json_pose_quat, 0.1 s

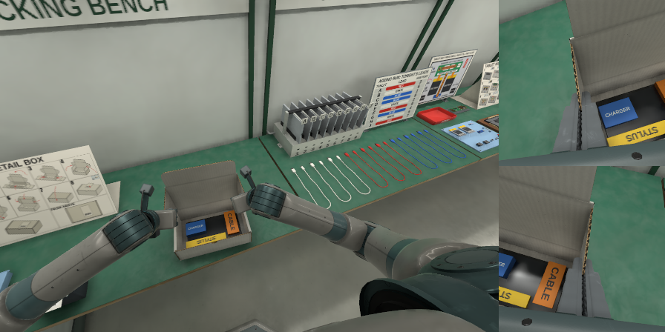R 543 -154 168, 64 3 -76, 7 -100 2, 2. L 567 108 169, 62 -14 -77, -25 -97 -2, 2. Base. Camera 129 -27 773, 65 -24 -72, -34 -94 0
{"right": {"position": [0.543, -0.154, 0.168], "rotation": [0.004, -0.939, -0.036, -0.343], "gripper": 0.002}, "left": {"position": [0.567, 0.108, 0.169], "rotation": [0.032, 0.933, -0.120, 0.338], "gripper": 0.002}, "base": [0.000, 0.000, 0.000]}

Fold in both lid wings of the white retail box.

{"right": {"position": [0.533, -0.141, 0.157], "rotation": [-0.027, -0.911, 0.073, -0.405], "gripper": 0.000}, "left": {"position": [0.554, 0.096, 0.157], "rotation": [0.012, 0.915, -0.009, 0.404], "gripper": 0.000}}
